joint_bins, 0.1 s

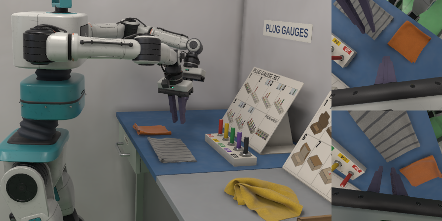R joints 89 -7 -101 68 -93 63 21, 489 162 907, 16 24 -96, -83 55 0, 24. L joints 95 46 -107 69 118 -83 -104, 511 288 931, -19 -29 -94, -84 54 1, 0. Torso joints 393. Base. Camera 350 -1567 1350, 5 97 -23, 100 -4 3

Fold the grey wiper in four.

125 127 126 126 126 126 128 48 128 128 128 128 128 128 128 0 128 128 128 128
